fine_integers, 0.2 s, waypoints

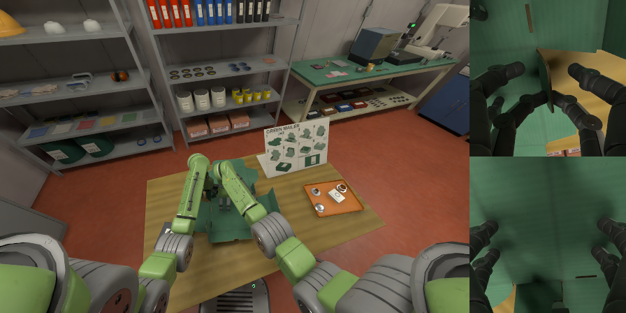R 496 60 19, -1 2 -100, -100 0 1, 107, tips 19 -61 146, 18 62 146, -18 61 147, -18 -67 146. L 504 158 59, 0 0 -100, 0 100 0, 45, tips 18 29 145, 18 -32 146, -18 -5 145, -18 7 146. Base. Camera 112 2 814, 65 1 -76, 2 -100 0
49582,6002,1944,-22126,22198,306,10685,1862,-6114,14624,1842,6171,14637,-1842,6090,14683,-1842,-6715,14556,50420,15816,5875,36,31373,7,4513,1832,2880,14532,1842,-3233,14553,-1843,-484,14539,-1842,727,14628,0,0,0

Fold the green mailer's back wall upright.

49202,5756,2671,-22005,22073,415,10665,1862,-6126,14620,1842,6148,14644,-1842,6128,14676,-1842,-6215,14656,49817,15844,5097,135,31444,87,4465,1834,2875,14536,1842,-3138,14553,-1842,3916,10839,-1842,-3821,10901,12,3,1
